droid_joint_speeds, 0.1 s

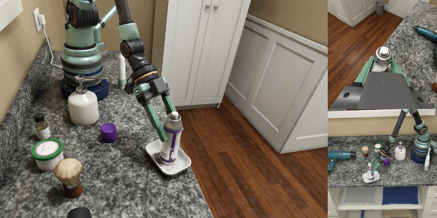R joints 16 18 138 -20 0, 435 -121 102, 68 -19 -71, -27 -96 0, 47. Camera 604 -518 466, -37 74 -57, 86 50 9

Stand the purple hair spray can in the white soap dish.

[-0.04, -0.12, 0.01, 0.10, 0.02, 0.57]
